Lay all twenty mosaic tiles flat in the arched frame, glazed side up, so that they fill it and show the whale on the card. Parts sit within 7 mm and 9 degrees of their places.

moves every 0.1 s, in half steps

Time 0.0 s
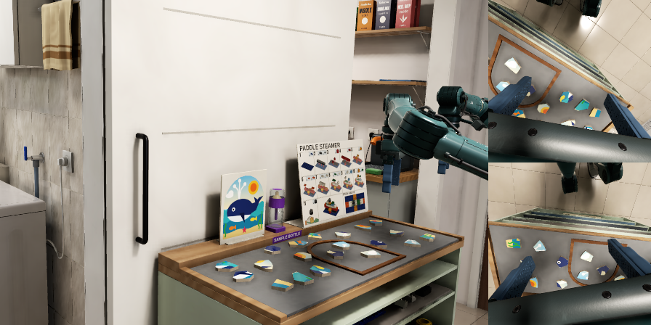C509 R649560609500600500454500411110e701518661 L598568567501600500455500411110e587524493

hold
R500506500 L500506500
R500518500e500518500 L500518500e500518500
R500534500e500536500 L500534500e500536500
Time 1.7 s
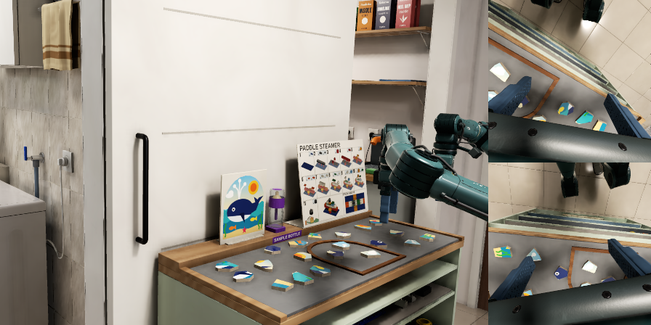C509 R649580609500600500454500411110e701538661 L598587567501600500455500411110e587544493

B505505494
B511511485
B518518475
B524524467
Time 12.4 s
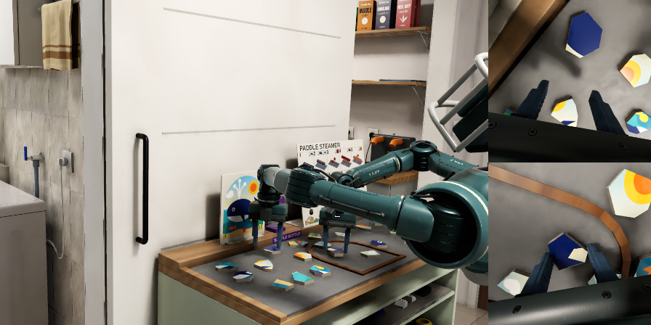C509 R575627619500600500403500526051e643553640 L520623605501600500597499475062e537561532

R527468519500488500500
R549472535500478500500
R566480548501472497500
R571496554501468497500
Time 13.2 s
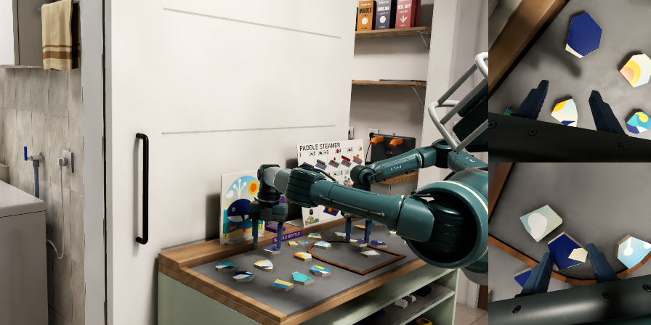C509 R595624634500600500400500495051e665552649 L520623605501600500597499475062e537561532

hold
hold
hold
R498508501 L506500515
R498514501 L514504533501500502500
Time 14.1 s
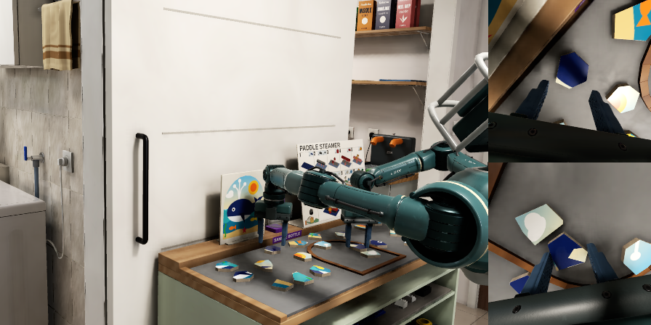C509 R595629634500600500400500495051e665554650 L525625619500600500597500475062e547565547

L504506516
R500502500500498500510 L501502506
R500502500500498500505
R500500500
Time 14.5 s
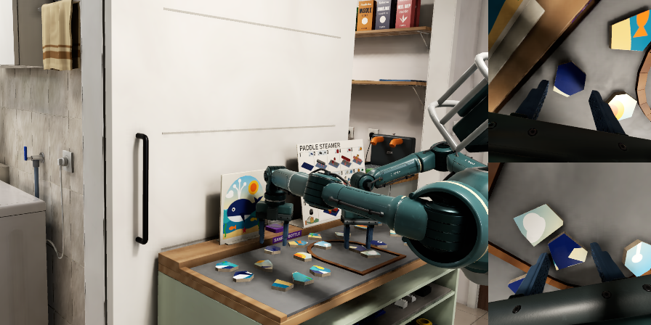C509 R595630634500600500400500494059e665554650 L525626621500600500597500475062e550567550

R500492500
R499482503500502500511
R499472514500506500500
R496466534500512500500
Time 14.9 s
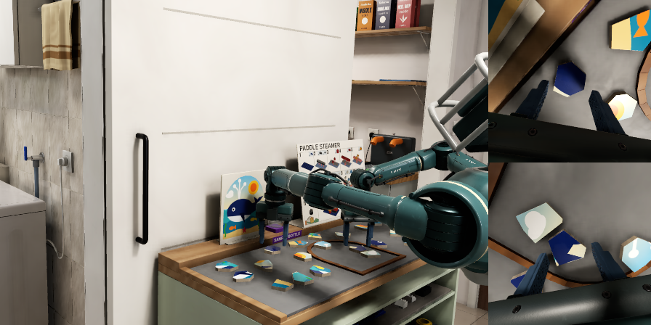C509 R595627635500600500400500496067e666553650 L525626621500600500597500475062e550567550

R492468559500520500500
R489476584502528499500
R488488605502536499500
R488500614500540500500
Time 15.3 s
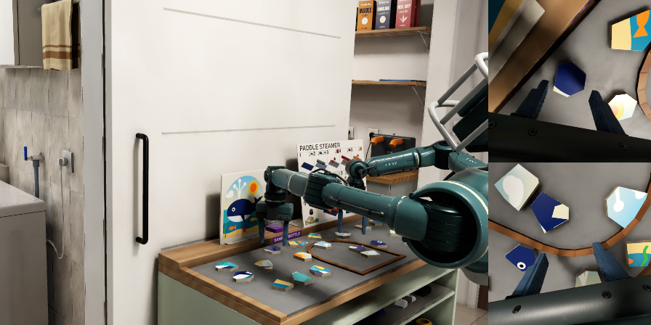C509 R593621651501600500401501515067e666553650 L525626621500600500597500475062e550567550

R487510608500538500500e477512497
R489514591502532499500
R492514559503522501500
R495512537503512501500
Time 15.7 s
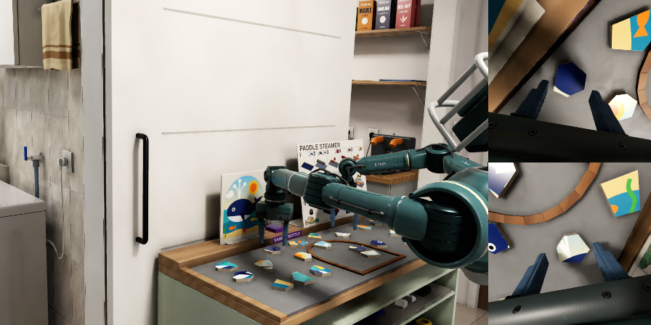C509 R591624670501600500407501538067e661556649 L525626621500600500597500475062e550567550

R498508517
R498502505500502500500
hold
hold
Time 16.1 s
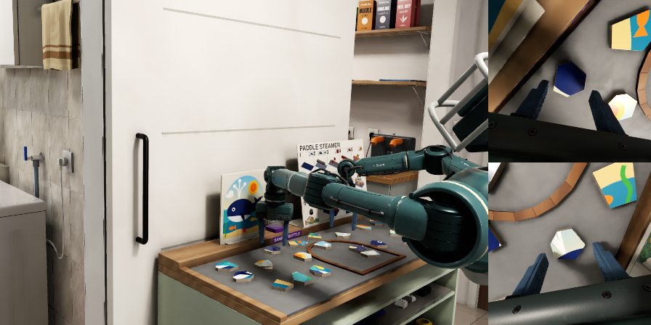C509 R591625672501600500408501540067e660557649 L525626621500600500597500475062e550567550

R501512497
R501522497
R502524499
R502520499
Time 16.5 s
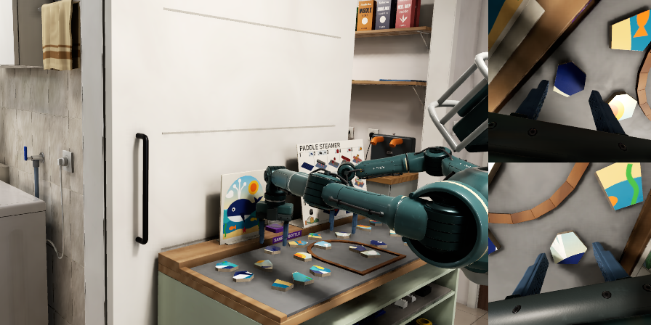C509 R591628672501600500408501540067e660559649 L525626621500600500597500475062e550567550

R500512500
R500506500500498500482
hold
R500502500500500500500
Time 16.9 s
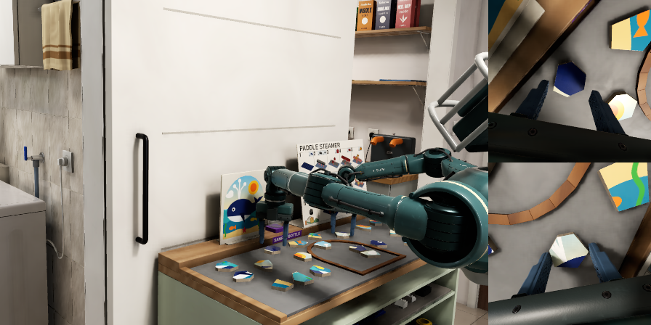C509 R591630672501600500408501539055e660560649 L525626621500600500597500475062e550567550

hold
R500498500
R500490500
R499478498500502500500
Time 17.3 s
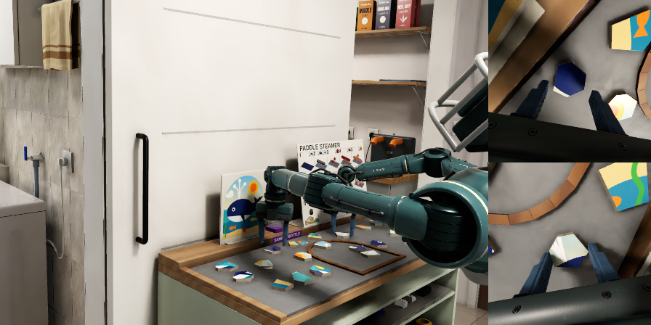C509 R591629672501600500408501540054e660559649 L525626621500600500597500475062e550567550

R498470492500510500500
R495466487500520500500
R491470475500534500500
R487476464500548500500
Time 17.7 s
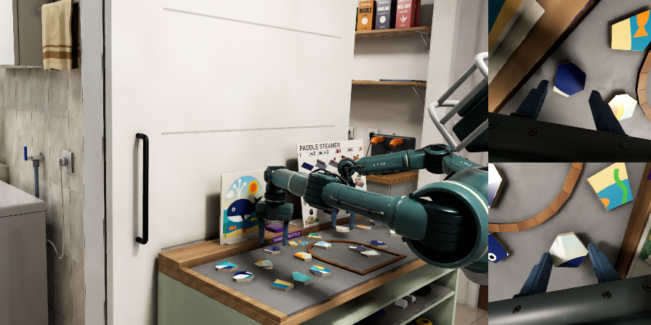C509 R590623669501600500415501553054e660556649 L525626621500600500597500475062e550567550

R486488455500562500500
R483496450499570503500
R482500448499572503500e488478491
R484500447498574501500
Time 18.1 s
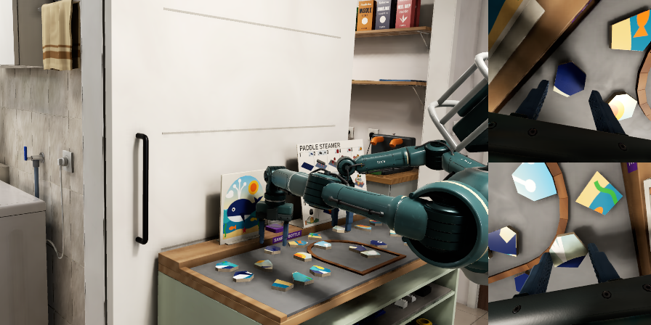C509 R587621659500600500449500586054e659552647 L525626621500600500597500475062e550567550

R484500447500574500500
R483500445500576500500
R482500448498576501500
R482500448498574501500
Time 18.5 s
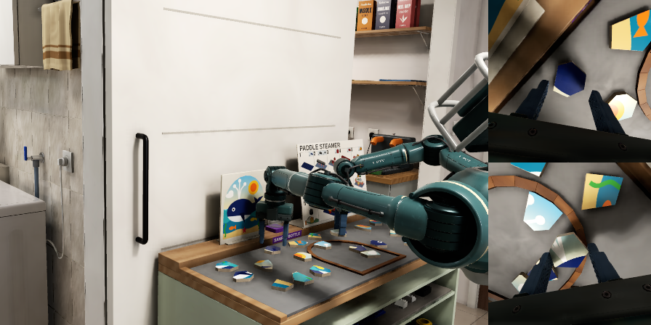C509 R583621648500600500502500600054e655549645 L525626621500600500597500475062e550567550

R484500447500574500500
R482500448500574500500
R481502446498576501500e474478478
R482504448498574501500
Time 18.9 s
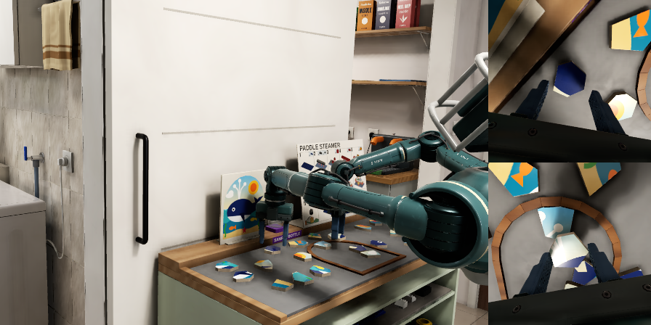C509 R579622636500600500553500585054e650545641 L525626621500600500597500475062e550567550

R486508455500566500500
R489514463500554500500
R492514473500538500500
R496512484500522500500
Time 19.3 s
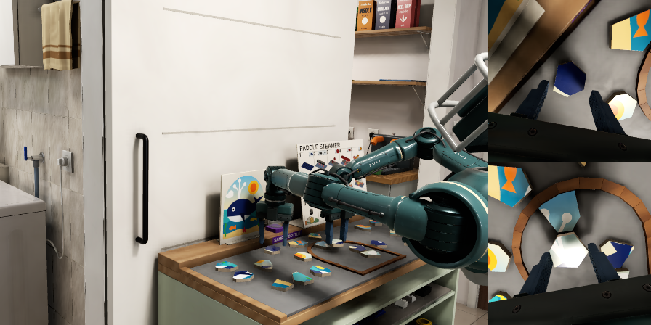C509 R576624628501600500582499557054e645543637 L525626621500600500597500475062e550567550

R499506494500510500500
R500502500500504500500
hold
hold
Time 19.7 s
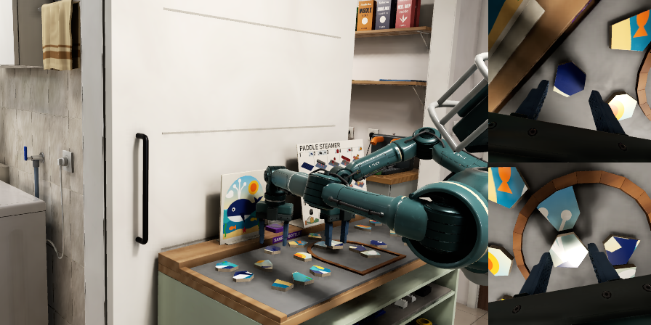C509 R576625627501600500585499553054e645543637 L525626621500600500597500475062e550567550

R499506498 L500508500
R498514497 L500514500
R498518497 L500518500500502500500
R499516498 L500518500
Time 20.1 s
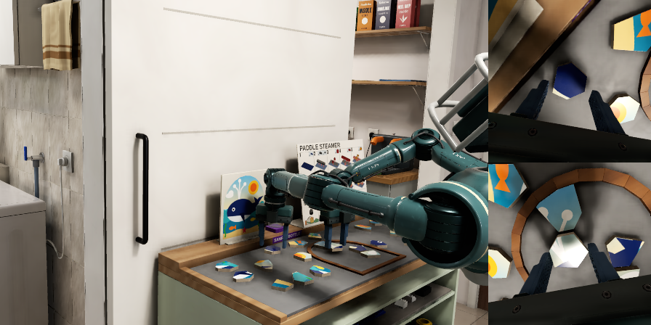C509 R576627627501600500585499553054e644544637 L525629621500600500597500475062e550568550

R500516500 L500516500
R501512502 L500512500
R501508502 L500508500
R500502500500500500510 L500504500500500500482
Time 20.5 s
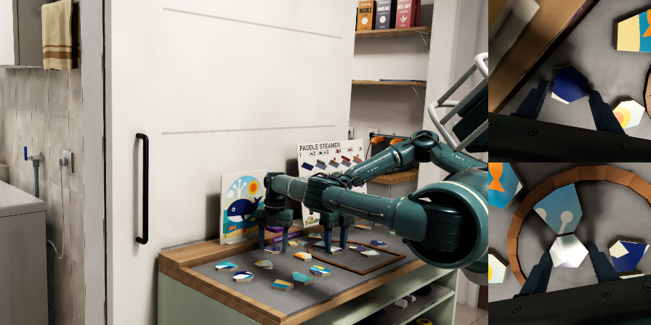C509 R576630627500600500585500553054e643545637 L525631621500600500597500474062e550569550

R500502500500500500505
hold
R500500500
R500498500 L500498500
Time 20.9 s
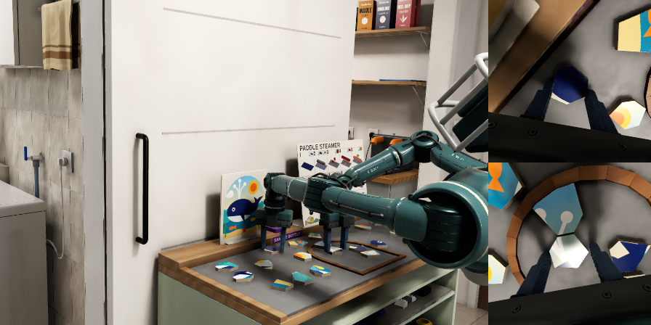C509 R576630627501600500585500553059e643545637 L525631621500600500597500474048e550569550

R500490500 L500490500
R501482502500500500505 L502478499
R510472510 L509468500500508500500
R523468524500504500500 L519466501500520500500
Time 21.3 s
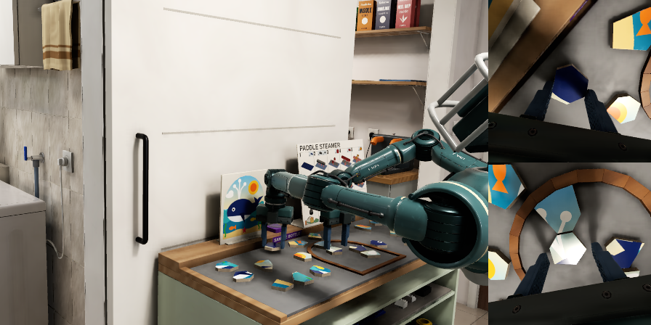C509 R576627627501600500585499553064e645544638 L526629621500600500597500474048e549567550

R539470542500508500500 L534470504500536500500
R555476558500510500500 L549478505500548500500
R569486574500512500500e578504537 L560486505500562500500
R577494581500512500500e585514537 L567494506500570500500
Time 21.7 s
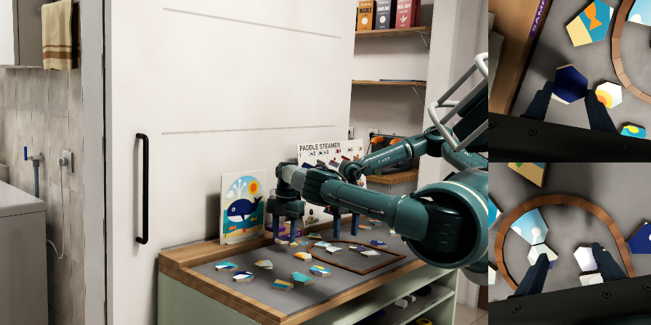C509 R588621639500600500588500547064e658542643 L536623622500600500581500442048e548563548

R582500585499514498500e587520534 L570500507499572498500
R581500588500514500500e588530531 L572500506499574498500
R580500586500514500500 L572500506500572500500
R579500584502514499500 L572500506500572500500
